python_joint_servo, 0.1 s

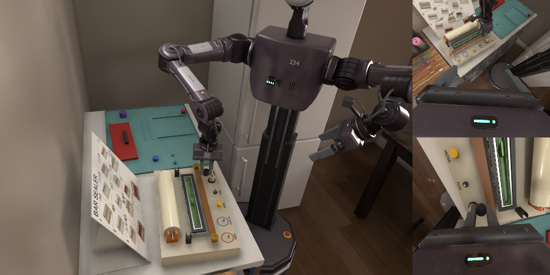R joints 90 38 -108 104 -73 -4 126, 443 -153 1002, -1 0 -100, 49 -87 0, 22. L joints 138 66 -126 103 -62 54 49, 469 219 1287, -2 -67 -74, -100 3 0, 110. Torso joints 878. Base. Camera 1319 244 1830, -75 -35 -57, -46 89 6
right.servo_j([1.570, 0.671, -1.879, 1.813, -1.274, -0.071, 2.193])
right.gripper.move(0.022)
left.servo_j([2.414, 1.148, -2.208, 1.792, -1.089, 0.934, 0.850])
left.gripper.move(0.110)
torso.move(0.878)
base.move(0.000, 0.000, 0.000)

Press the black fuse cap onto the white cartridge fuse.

right.servo_j([1.579, 0.537, -1.885, 1.720, -1.258, -0.042, 2.227])
right.gripper.move(0.013)
left.servo_j([2.419, 1.148, -2.209, 1.794, -1.088, 0.935, 0.853])
torso.move(0.877)
